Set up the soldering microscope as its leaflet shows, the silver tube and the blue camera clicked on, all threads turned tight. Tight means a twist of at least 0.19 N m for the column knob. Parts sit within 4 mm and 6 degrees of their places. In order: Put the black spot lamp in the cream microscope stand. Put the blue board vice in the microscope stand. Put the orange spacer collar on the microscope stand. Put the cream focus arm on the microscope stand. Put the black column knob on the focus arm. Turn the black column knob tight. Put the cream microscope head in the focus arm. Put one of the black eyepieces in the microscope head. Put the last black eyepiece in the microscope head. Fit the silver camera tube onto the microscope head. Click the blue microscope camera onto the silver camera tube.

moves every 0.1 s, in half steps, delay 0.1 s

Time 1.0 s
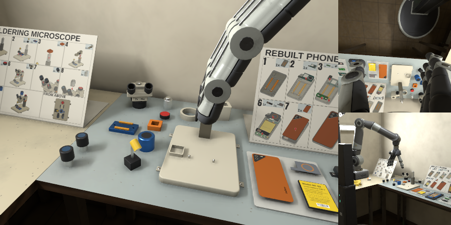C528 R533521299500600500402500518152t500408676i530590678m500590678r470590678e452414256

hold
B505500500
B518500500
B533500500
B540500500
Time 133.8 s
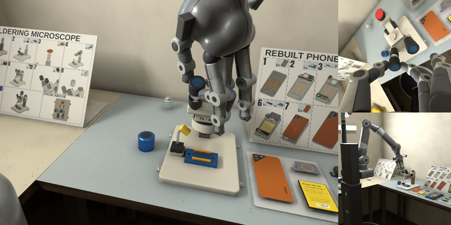C528 R515538352495590544560538429026t500474675i530600675m500523678r470595676e452414281

R501506503
R501508506
R503508507
R503508507
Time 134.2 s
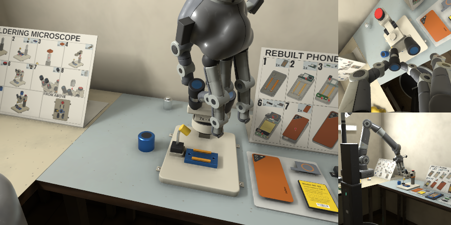C528 R515539354495590543560537429026t500474675i530600675m500523678r470595676e452415284

R501508506
R501508506
R501508506
R501508506
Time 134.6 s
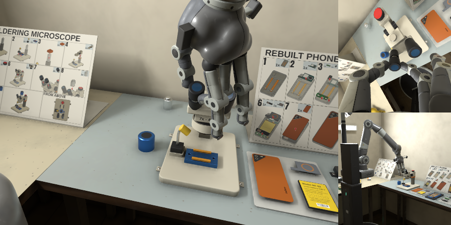C528 R515541355495590543560537429026t500474675i530600675m500523678r470595676e452415287

R501508506
R501506506
hold
hold
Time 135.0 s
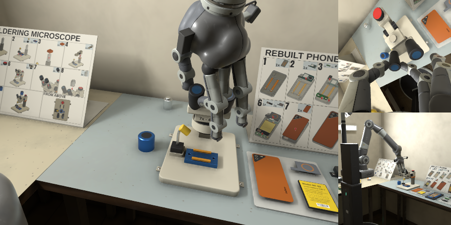C528 R515543356495590543560537429026t500474675i530600675m500523678r470595676e453416290

R498498499t500511497m500482494
Rt500505499m500492498
R500498500t500499500m500501500
R500498500t500498500m500502500
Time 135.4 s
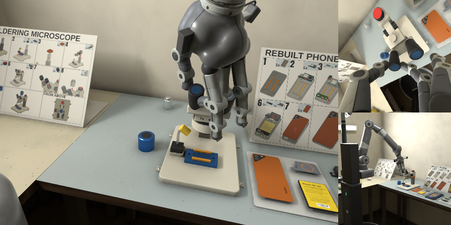C528 R515543356495590543560537429027t500473676i530600675m500523678r470595676e453416290

Rt500497500m500503500
Rt500496500m500503500
Rt500491500i500510494m500510500r500512494
Ri500514491r500517491
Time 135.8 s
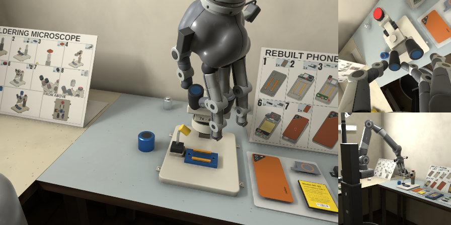C528 R515543356495590543560537429034t500470676i530600675m500527678r470595676e453416289

Ri500515490r500517490
Rt500497500i500514490r500516489
R499494497t500495500i500512491m500504500r500513490
R497470493498500499500i500508493r500510492
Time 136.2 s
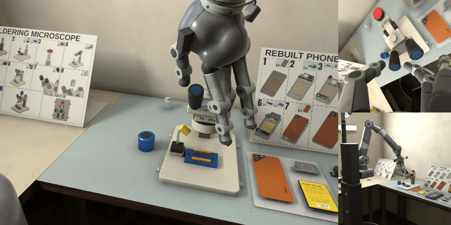C528 R515542356495590543560537429050t500463676i530618663m500536678r470616664e453416289

R496446499497502501500t500496500i500504496r500506495
R497434534492504502500i500503497
R500438575487504501500i500503497
R505462607483506500500e488516586
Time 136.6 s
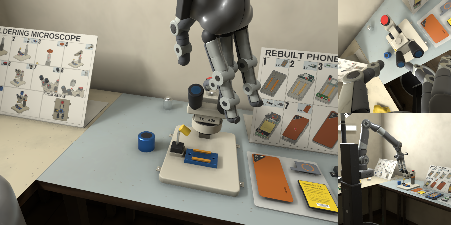C528 R515532358496591541559535427056t500459676i530620661m500539678r470624657e451414282

R505486622482508502500
R496506628482506502500i500503497
R488518625481506499500
R482524623481508499500i500503497
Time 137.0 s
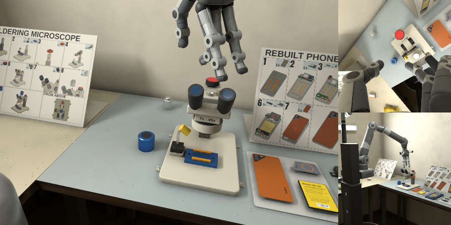C528 R515528386497597526554524419057t500459676i530619662m500539678r470624657e448421306

R479530624482508498500i500503497
R479540621482508498500i500506494
R481548615484508499500i500507494
R482558609486508500500
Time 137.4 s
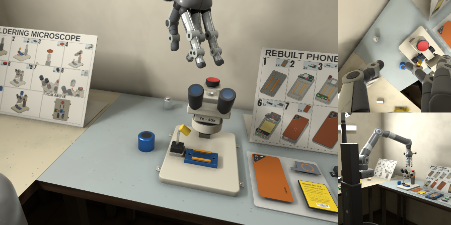C528 R510536413499599510549510413057t500459676i530618663m500539678r470624657e446437333

R483568604487508498500i500504497
R484580595491506499500i500503497
R485590584496504499500
R489596570500504500500
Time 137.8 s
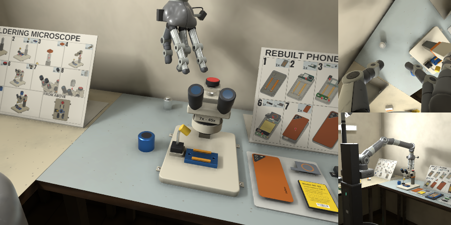C528 R506552435499600499544500410057t500459676i530624658m500539678r470624657e451462353

R490598561503502499500
R495590547
R497576534
R501552520
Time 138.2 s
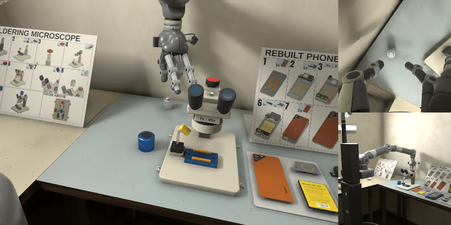C528 R504571446500600498543499410057t500459676i530625657m500539678r470624657e457485361

R502532511
R501514506
R501504503
hold
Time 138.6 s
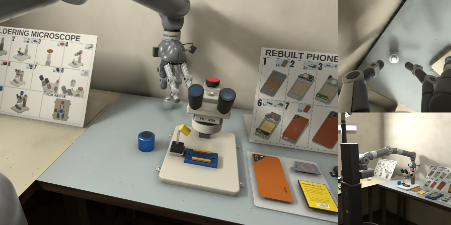C528 R503580449500600500543500410057t500459676i530625657m500539678r470624657e459492363

hold
R501516498t500505500m500495500
R501534498501500498500
R503542499t500505500m500494500
R502538501t500505500m500494500
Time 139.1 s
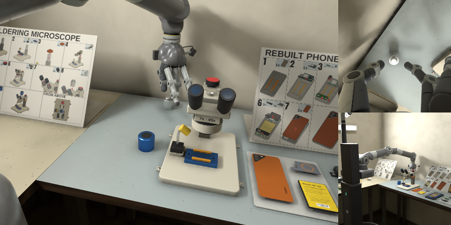C528 R504582449500600500543500410053t500461676i530625657m500537678r470624657e459493363

R501532498t500505500m500494500
R500526500t500505500m500494500
R500516500t500505500m500494500
R500510500t500505500m500494500
